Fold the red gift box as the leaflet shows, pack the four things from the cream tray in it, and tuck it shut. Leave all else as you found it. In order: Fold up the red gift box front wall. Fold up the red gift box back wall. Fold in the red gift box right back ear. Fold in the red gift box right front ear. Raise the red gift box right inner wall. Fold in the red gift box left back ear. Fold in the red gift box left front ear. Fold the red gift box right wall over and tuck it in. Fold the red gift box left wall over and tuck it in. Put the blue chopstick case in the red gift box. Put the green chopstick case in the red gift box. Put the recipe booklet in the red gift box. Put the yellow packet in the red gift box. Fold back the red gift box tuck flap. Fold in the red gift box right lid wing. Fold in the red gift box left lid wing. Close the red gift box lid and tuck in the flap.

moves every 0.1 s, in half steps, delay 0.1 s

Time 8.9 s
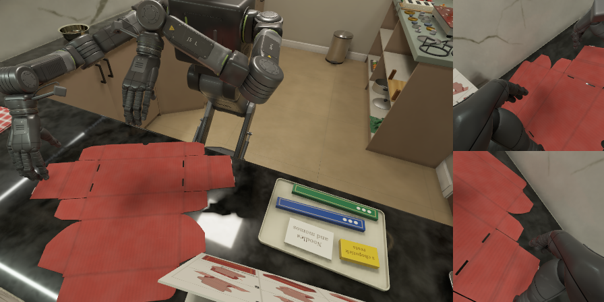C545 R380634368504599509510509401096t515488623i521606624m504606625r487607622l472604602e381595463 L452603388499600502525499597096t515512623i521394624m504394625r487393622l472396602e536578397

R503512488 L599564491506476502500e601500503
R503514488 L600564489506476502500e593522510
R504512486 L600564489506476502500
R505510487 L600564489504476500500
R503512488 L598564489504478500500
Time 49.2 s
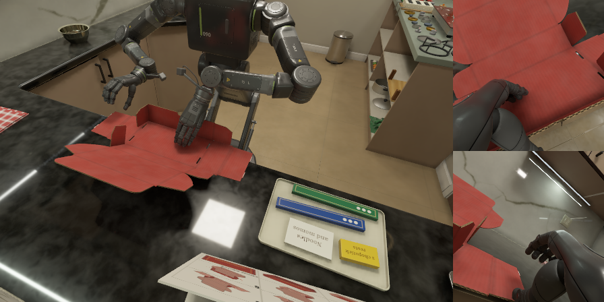C545 R399642452468563429469422445060t515509624i521584625m504584625r487585622l473587609e382622567 L469647424477594525537485592096t515510623i521394624m504394625r487393621l472396602e569602432

R494558500496498509500e514516504 Lt500497501
R494542484e511516494
R487526462e511522479 Lt500498500
R483502452e503514471
R484462465503502499500e487490479 Lr493498499
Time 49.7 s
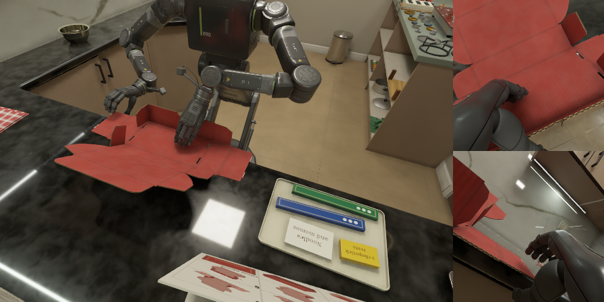C545 R396653449465558427475419447060t515509624i521584625m504584625r487585622l473587609e385626564 L469647424477594524537485592096t516508624i521394624m504394625r488393622l472396602e569602432

R490426483505502498500
R500412489508500497500
R508410486510500496500
R520414478516500494500t500501500
R531418472519500491500t500502500e481484442
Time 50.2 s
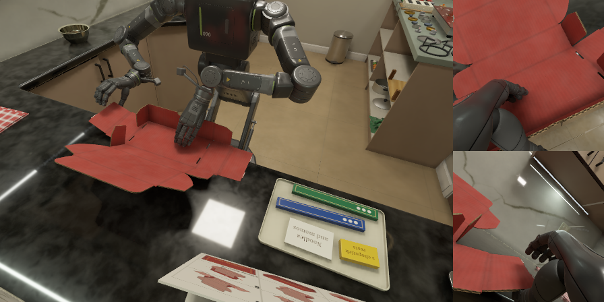C545 R396633445467565432471424442061t515508624i521584625m504584625r487585622l473587609e379620560 L469647424477594525537485592096t516508623i521394624m504394625r487393621l472396602e569602432

R544426466524500488500
R554438464526500489500t500503500 Lr494498500
R564448461524498488500
R571458460524498488500t500503500
R575470460524500488500e539516375
